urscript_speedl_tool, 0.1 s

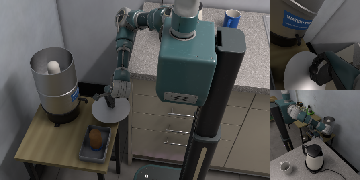R -95 1107 963, 1 100 0, -39 0 92, 25, tips 15 28 124, 24 69 125, 7 69 125, -10 40 59, -21 40 54. Base. Camera 1189, 1 72 69, 100 -2 0

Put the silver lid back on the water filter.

speedl(in_tool([-0.004, -0.004, -0.242, 0.04, -0.17, 0.00]), a=5)
rq_move(226)
set_thumb([0.000, 0.000, 0.000])
set_index([0.000, 0.000, 0.000])
set_middle([0.000, 0.000, 0.000])
set_ring([0.000, 0.000, 0.000])
set_little([0.000, 0.000, 0.000])
set_base([0.000, 0.000, 0.00])
